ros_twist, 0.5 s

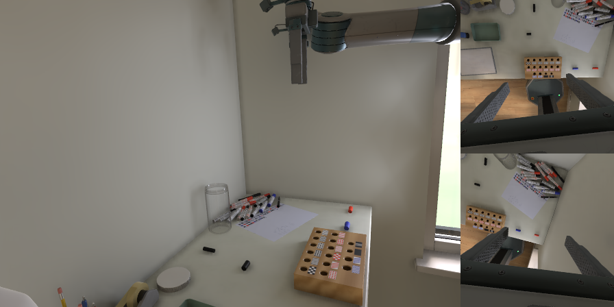R 603 -389 566, 0 0 -100, 0 -100 0, 128. L 552 35 555, 0 0 -100, 0 -100 0, 128. Base. Camera 472 804 530, 34 -92 -21, -94 -34 -8

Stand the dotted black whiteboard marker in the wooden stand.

right_twist: {linear: {x: 0.006, y: -0.003, z: -0.003}, angular: {x: 0.00, y: 0.01, z: 0.00}}
right_gripper: {position: 0.128}
left_twist: {linear: {x: 0.006, y: -0.003, z: -0.002}, angular: {x: 0.00, y: 0.01, z: 0.00}}
left_gripper: {position: 0.128}
cmd_vel: {linear: {x: 0.176, y: -0.039}, angular: {z: 0.224}}
